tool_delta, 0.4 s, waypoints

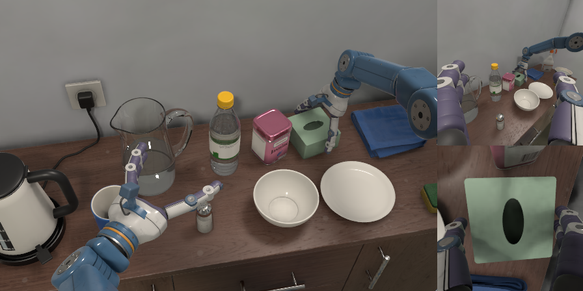R 271 1022 912, -30 95 -4, -41 -9 91, 126, tips 0 -75 146, 12 74 147, -12 74 147. L -70 665 498, 49 7 87, 87 0 -49, 126, tips 0 75 145, 12 -74 147, -12 -74 147. Camera 1074, 0 77 64, 100 0 0

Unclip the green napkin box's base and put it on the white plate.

R501502501499500500500t500500500i500500500m500500500 L500500500500500500500
